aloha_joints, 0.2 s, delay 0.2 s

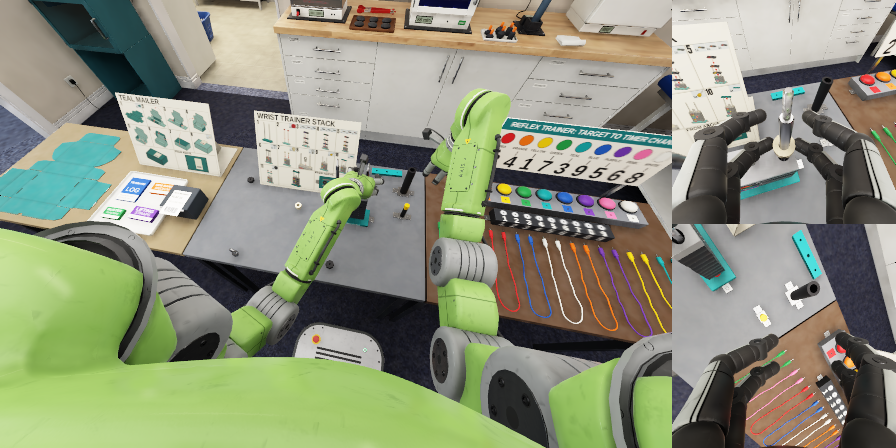R joints 0 14 60 50 126 139 156, 634 -193 275, 26 0 -96, 84 -49 23, 63, tips 18 -13 146, 18 66 147, -18 66 147, -18 -13 147. L joints -22 -15 43 91 15 -76 118, 609 9 232, 79 -21 -57, -26 -97 0, 39, tips 18 27 147, 18 -28 147, -18 -18 146, -18 18 146. Torso joints 726. Base. Camera 99 12 796, 49 10 -87, 19 -98 0
[-0.389, -0.254, 0.750, 1.583, 0.257, -1.321, 2.061, 0.31, 0.018, 0.027, 0.147, 0.018, -0.028, 0.147, -0.018, -0.018, 0.146, -0.018, 0.018, 0.146, -0.008, 0.244, 1.046, 0.877, 2.207, 2.434, 2.723, 0.50, 0.018, -0.013, 0.146, 0.018, 0.066, 0.147, -0.018, 0.066, 0.147, -0.018, -0.013, 0.147, 0.726, 0.000, 0.000, 0.000]

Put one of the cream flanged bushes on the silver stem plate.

[-0.389, -0.258, 0.712, 1.565, 0.227, -1.247, 2.043, 0.31, 0.018, 0.027, 0.147, 0.018, -0.028, 0.147, -0.018, -0.003, 0.141, -0.018, 0.003, 0.140, -0.009, 0.244, 1.046, 0.877, 2.207, 2.434, 2.724, 0.50, 0.018, -0.013, 0.147, 0.018, 0.066, 0.147, -0.018, 0.066, 0.147, -0.018, -0.013, 0.147, 0.726, 0.000, 0.000, 0.000]
